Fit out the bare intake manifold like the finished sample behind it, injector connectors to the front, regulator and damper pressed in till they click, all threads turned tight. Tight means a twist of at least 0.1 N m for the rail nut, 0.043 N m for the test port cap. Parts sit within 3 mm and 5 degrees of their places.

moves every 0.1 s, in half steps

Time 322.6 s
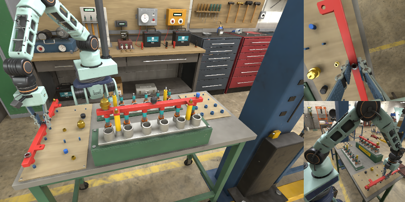C533 R375625390500600500403500476021e376500456

R554444533500528500500
R575442544500534500500
R582444549500534500500
R582444549502534501500
R580446548503534499500
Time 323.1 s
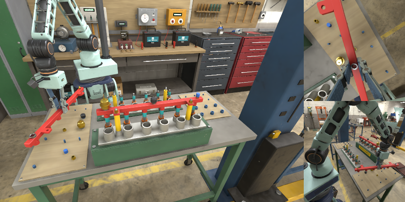C533 R396610402499600500400500509021e389488469

R583446549501536498500
R582446549500534500500
R582446549502534501500
R582446547501534498500
R585452550501534498500
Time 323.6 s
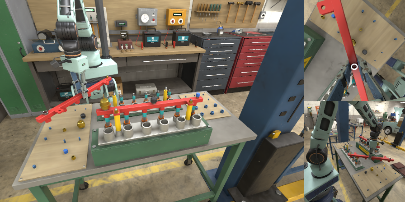C533 R419596415500600499409500542021e399479484

R588458554501536498500
R591470552500536500500
R591480552502534501500
R595488554501534498500
R594494556501534498500
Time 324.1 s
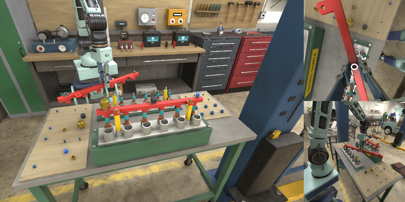C533 R445591429499600499430500571021e405476494

R593496558501536498500
R593498553501534498500
R593498553501534498500e523506497
R594498556501534498500e526506494
R592498555499534497500e532508496
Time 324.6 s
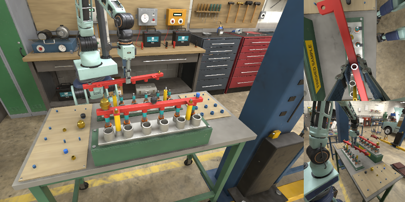C533 R468591443499600500455500589021e412478494

R590502554501534498500
R571524542501526498500
R547544528501514498500
R523548514501506498500
R505536504
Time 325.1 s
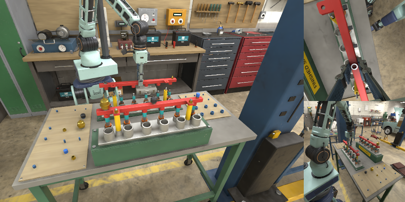C533 R485600453499600500474500597021e422481491

R497518501
hold
hold
hold
R501506498
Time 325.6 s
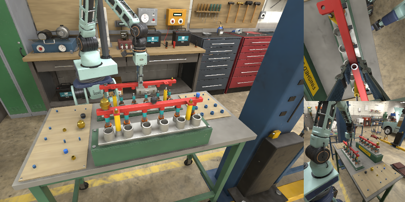C533 R485601453500600500474500597021e423482490

R501516498499500502500
R501516498
R500510500
R498504499
hold
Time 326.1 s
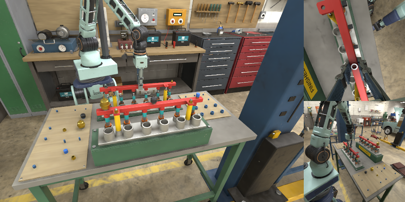C533 R485605452499600500474500597021e425483488

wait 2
R499498502
R499500502
R500502500501500498500
R500506500
R500508500
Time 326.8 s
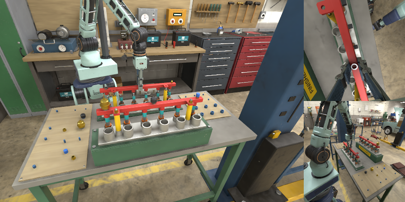C533 R484606452500600501474499597021e425483488

R500506500
R500506500
R500508500
R500508500
R500508500
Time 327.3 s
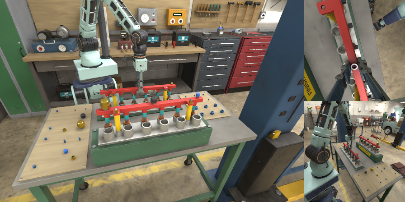C533 R485609452500600500474500597021e426484487

R500506500
R500508500
R500508500
R499506502
R499506502
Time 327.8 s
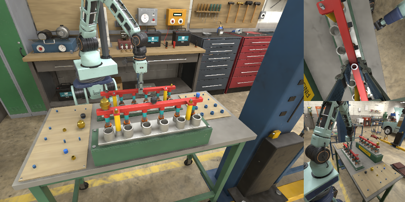C533 R485612452500600500474500597021e427485486

R500508500
R500508500500500500512
hold
hold
hold
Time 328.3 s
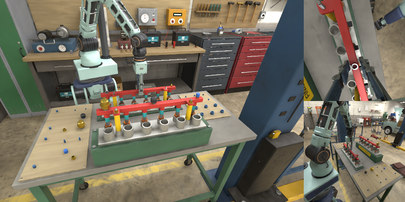C533 R485613452500600500474500597033e428486485

hold
hold
R500482500
R500462500
R500452500
R495456496500498500495
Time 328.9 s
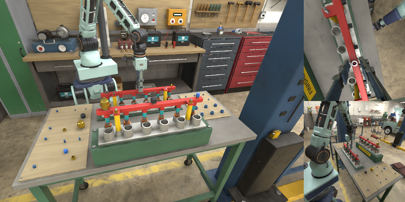C533 R485606452500600500474500597033e425483488

R468464478500488500500
R436476461500476500500
R419484449500470500500
R411488444502468501500
R411492444501468503500
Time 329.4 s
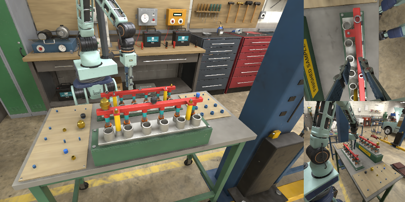C533 R470600444500600500457500590028e415479490

R410494441499468502500
R409502443500468500500e462498487
R409510443500468500500
R412520445499468502500
R414530445499468502500
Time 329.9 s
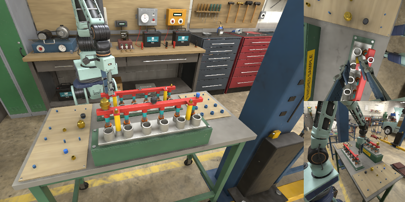C533 R445601428501600500432500573028e405479486

R416536446499468502500
R412538445500468500500
R417538449500468500500
R415540448499468502500
R416540446499468502500
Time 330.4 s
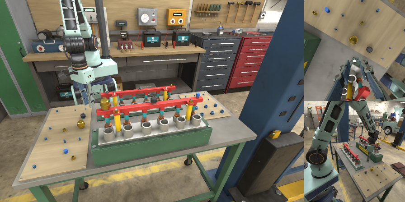C533 R419612412500600500411500546028e398484474

R416538446500468500500
R414540447498468499500e450532453
R417542449497468501500e449534455
R429544456497470501500
R445544465500476500500
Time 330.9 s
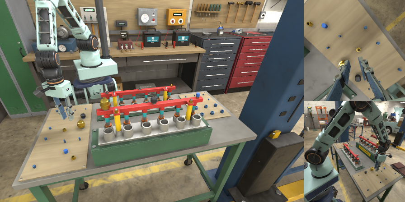C533 R396623398500600500402500518028e385494461

R466538477500486500500
R483532489497494501500
R494518498497498501500
hold
hold
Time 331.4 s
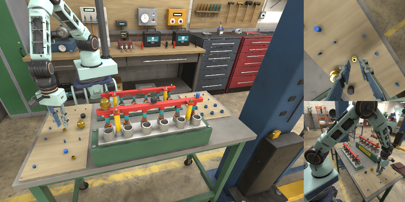C533 R391630395500600500401500511028e382499456

hold
hold
hold
R501516498500496500500
R501532498500492500500
R500534500500492500500
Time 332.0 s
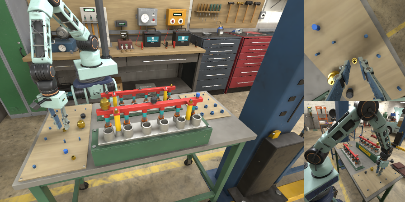C533 R391634395500600500400500508028e382500454

R500522500500494500500
R502510501500496500500
R500504500
hold
R500500500500500500480
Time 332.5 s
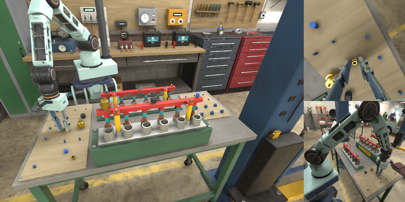C533 R391637395500600500400500505028e382502453

hold
hold
hold
hold
hold
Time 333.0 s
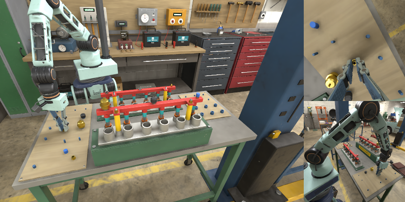C533 R392637395500600500400500505012e382502453

R500500500500500500495
R500500500500500500504
hold
hold
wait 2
R500480500
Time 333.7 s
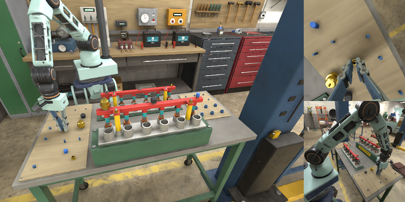C533 R392636395500600500400500505012e382502453

R504460502
R523444512500498500500
R545436521500496500500
R569444533502494501500
R585458539502492501500
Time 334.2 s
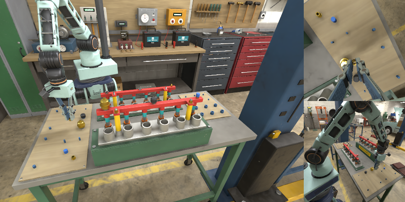C533 R401622399500600499400500502012e387493462

R592472544502494501500
R594476545500494500500
R595478543500494500500e531484524
R595478543501494498500
R595480543501494498500
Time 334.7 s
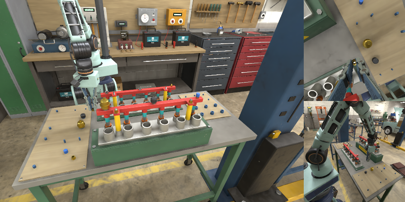C533 R430615412500600499400499495012e397487469

R597480544501494498500
R594480545502492501500
R595480543500492500500
R593480542501494498500
R592480544501494498500
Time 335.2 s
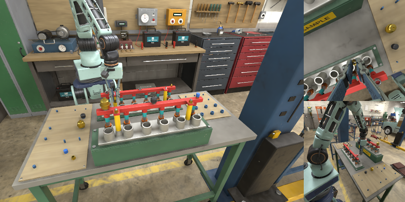C533 R456609424500600500401500489012e408485474

R595480543501494498500
R597480544500494500500
R597480544500494500500e537510500
R597480544500494500500
R593480542501494498500
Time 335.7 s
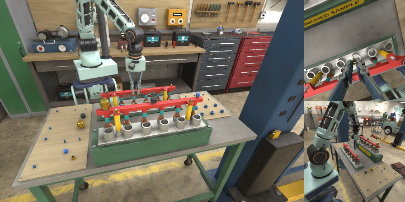C533 R482604436499600500401499483012e419487475

R594480545501492498500
R596480546501492498500
R597482544500494500500
R597482544500494500500
R593482542499494497500
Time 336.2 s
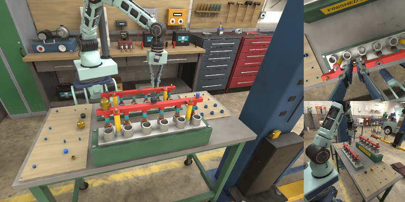C533 R509598448499600500403499477012e433493476

R584484539499494497500
R572488534
R551502523500498500500
R531514513501498498500
R511514505
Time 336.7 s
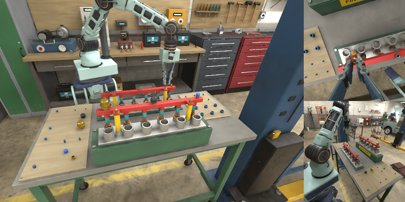C533 R524598455499600500403499474012e444500478

R502504501e499502493
Re496500494
R500500500
hold
R500502500
R498504499
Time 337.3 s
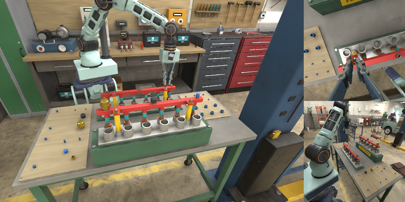C533 R524598455500600500403500474012e444500477

R498506499
R498506499
R498508499
R498508499
R500508500
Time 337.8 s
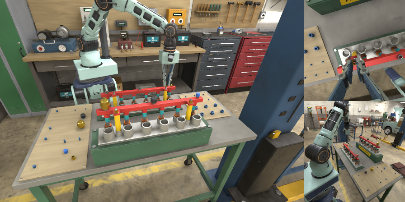C533 R523600455500600500403500474012e444500476

R500510500
R500510500
R500510500
R500510500
R500510500
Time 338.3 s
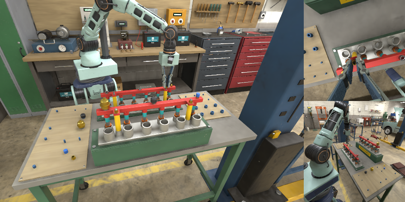C533 R523603455500600500403500474012e445501476

R500508500
R500508500
R500510500
R500514500
R500500500
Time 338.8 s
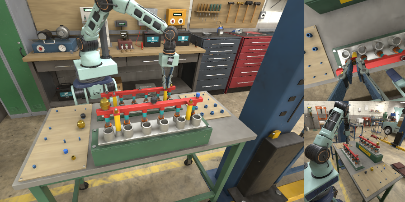C533 R523604454500600500403500474012e445502476

hold
hold
hold
hold
hold
R502502501500542500500
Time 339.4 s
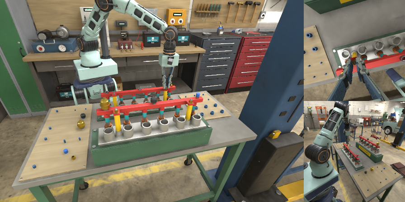C533 R523604454500600500402500478012e445501476

R500502500500584500500
R500502500497600501500
R502502501497602501500
R502502501498602499500
R503502499498596499500
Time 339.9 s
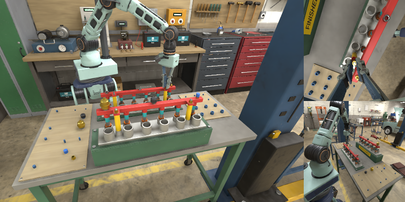C533 R523604455500600500420500559012e448500483

R503502499498570499500e504498510
R503502499498546499500
R503502499501536498500
R503502499500534500500
R503502499498534499500
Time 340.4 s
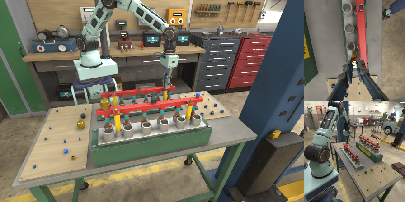C533 R523604455499600500460499592012e450499485

R503502499498530499500
R503502499498518499500
hold
hold
R500500500500500500500
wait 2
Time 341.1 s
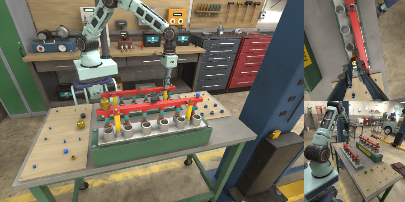C533 R523604455499600500472500596012e450499487

hold
R503502499500454500511
R503502499501408498500
R501502498502394501500
R500500500502394501500
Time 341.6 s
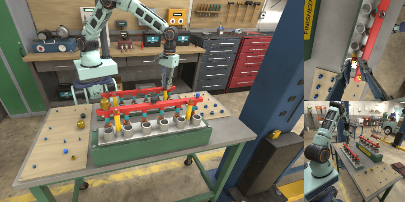C533 R523604455500600500420500560023e449500483

R500500500502394501500
R500500500500394500500
R500500500500396500500e486508471
R500500500502396501500
R500500500502394501500
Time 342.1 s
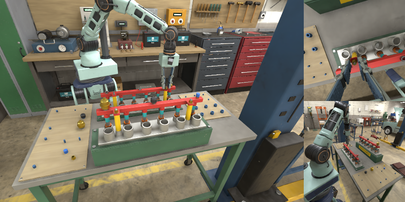C533 R523604454500600500403500474023e446502476

R502500501502394501500
R501500503502392501500
R500500500502396501500
R498502499500398500500
R500500500500396500500e489516469
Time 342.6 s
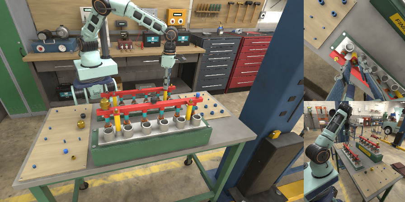C533 R523604455500600500480500402023e443504470

R502500501502394501500
R501502498502394501500
R500502500500396500500
R499500502500396500500
R499500502502394501500
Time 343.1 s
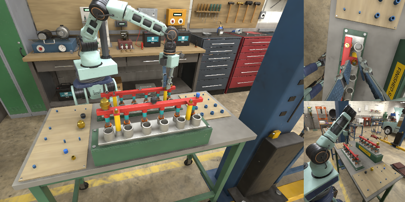C533 R523604455500600500573500432023e441509463

R500500500502394501500e492524471
R502500501500396500500
R500500500500396500500
R500502500500396500500
R500500500502394501500e495528476
